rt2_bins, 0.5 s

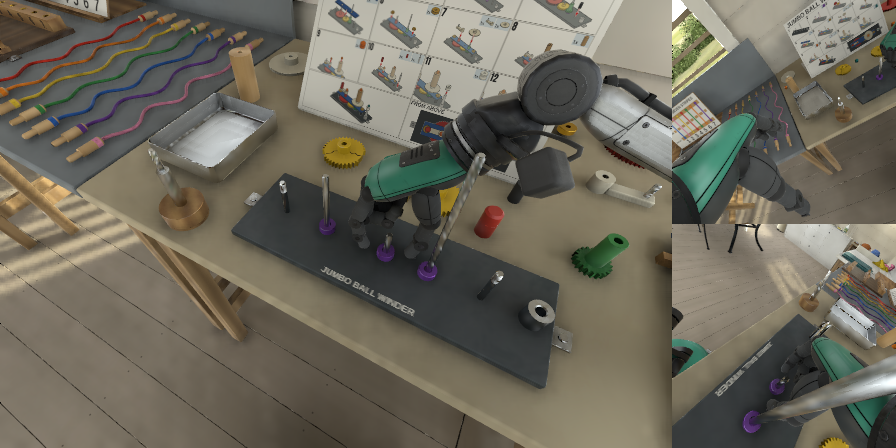R 436 -61 33, -19 5 -98, 24 97 0, 28, tips 15 16 124, 15 74 125, 7 44 73, -10 40 64, -22 40 57. L 422 448 305, -4 -9 -100, -90 44 -1, 96, tips 15 12 123, 21 -106 124, 4 -106 125, -13 -107 122, -28 -104 102. Base. Head 0 34. Camera 219 0 355, 61 0 -79, 0 -100 0

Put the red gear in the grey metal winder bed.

0 143 80 171 130 130 109 200 128 133 128 128 128 128 128 128 128 128 128 129 128 128 129 128 128 128 128 128 128 0 128 128 128 128 128 128 128 128 128 128 128 128 128 128 128 128 128 128 128 128
